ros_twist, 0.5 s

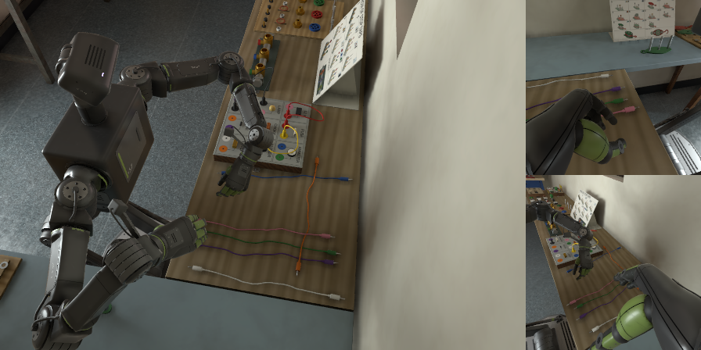R 323 -280 377, -31 38 -87, 77 64 1, 96, tips 15 -12 123, 21 106 124, 4 106 125, -13 107 122, -28 104 102. L 338 43 90, -57 -5 -82, -9 100 1, 14, tips 15 -27 124, 15 -67 125, 6 -44 74, -10 -40 66, -21 -39 59. Base. Camera 588 -704 1247, -8 58 -81, 98 18 2

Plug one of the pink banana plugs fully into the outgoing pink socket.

right_twist: {linear: {x: 0.000, y: -0.001, z: 0.000}, angular: {x: 0.00, y: 0.00, z: 0.00}}
right_gripper: {position: 0.096}
right_thumb: {thumb_x: 0.000, thumb_y: 0.000, thumb_z: 0.000}
right_index: {index_x: 0.000, index_y: 0.000, index_z: 0.000}
right_middle: {middle_x: 0.000, middle_y: 0.000, middle_z: 0.000}
right_ring: {ring_x: 0.000, ring_y: 0.000, ring_z: 0.000}
right_little: {little_x: 0.000, little_y: 0.000, little_z: 0.000}
left_twist: {linear: {x: -0.066, y: -0.127, z: -0.083}, angular: {x: -0.02, y: 0.28, z: -0.08}}
left_gripper: {position: 0.013}
left_thumb: {thumb_x: 0.000, thumb_y: 0.000, thumb_z: 0.000}
left_index: {index_x: 0.000, index_y: 0.000, index_z: 0.000}
left_middle: {middle_x: 0.000, middle_y: 0.000, middle_z: 0.000}
left_ring: {ring_x: 0.000, ring_y: 0.000, ring_z: 0.000}
left_little: {little_x: 0.000, little_y: 0.000, little_z: 0.000}
cmd_vel: {linear: {x: 0.000, y: 0.000}, angular: {z: 0.000}}
